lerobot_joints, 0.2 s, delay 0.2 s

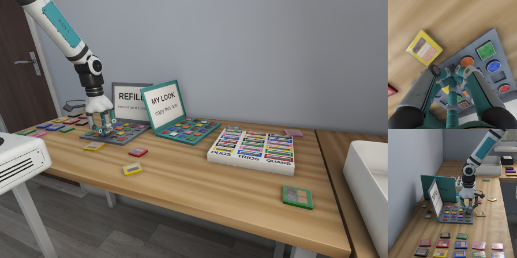R joints -2 14 130 0 35 4, 452 11 30, 0 0 -100, 100 -4 0, 3, tips 0 -10 145, 9 -3 144, 7 8 145, -4 7 145, -9 -3 144. Torso joints 531. Base. Camera -115 -586 333, 86 33 -38, 34 -94 -4
{"j1.pos": -1.5, "j2.pos": 14.5, "j3.pos": 130.2, "j4.pos": -0.1, "j5.pos": 35.4, "j6.pos": 4.0, "grip.pos": 2, "thumb_x.pos": 0.0, "thumb_y.pos": -9.8, "thumb_z.pos": 144.7, "index_x.pos": 8.7, "index_y.pos": -3.2, "index_z.pos": 144.5, "middle_x.pos": 6.6, "middle_y.pos": 7.5, "middle_z.pos": 144.8, "ring_x.pos": -4.3, "ring_y.pos": 7.1, "ring_z.pos": 144.6, "little_x.pos": -8.8, "little_y.pos": -2.8, "little_z.pos": 144.3, "t1.pos": 530.8, "forward.pos": 0.0, "left.pos": 0.0, "turn_left.pos": 0.0}

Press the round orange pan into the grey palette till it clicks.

{"j1.pos": -7.4, "j2.pos": 15.4, "j3.pos": 129.4, "j4.pos": -0.1, "j5.pos": 35.2, "j6.pos": 9.9, "grip.pos": 0, "thumb_x.pos": 0.0, "thumb_y.pos": -1.8, "thumb_z.pos": 140.2, "index_x.pos": -2.8, "index_y.pos": 0.8, "index_z.pos": 137.1, "middle_x.pos": -1.9, "middle_y.pos": -2.5, "middle_z.pos": 137.4, "ring_x.pos": 1.7, "ring_y.pos": -2.3, "ring_z.pos": 137.1, "little_x.pos": 2.7, "little_y.pos": 1.2, "little_z.pos": 136.8, "t1.pos": 531.3, "forward.pos": 0.1, "left.pos": 0.0, "turn_left.pos": 0.0}
